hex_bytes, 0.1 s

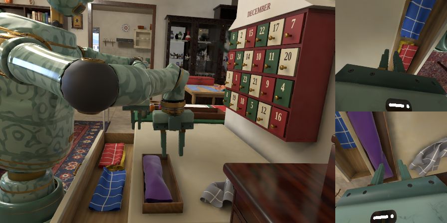R 30 263 656, 5 100 1, 99 -5 12, 38. L -116 288 983, 3 100 0, -99 3 -10, 14. Base. Camera 1118, 1 21 98, 100 -6 0

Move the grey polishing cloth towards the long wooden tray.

7848B68057E77EE7FBA84800800800800800800DFD800800800
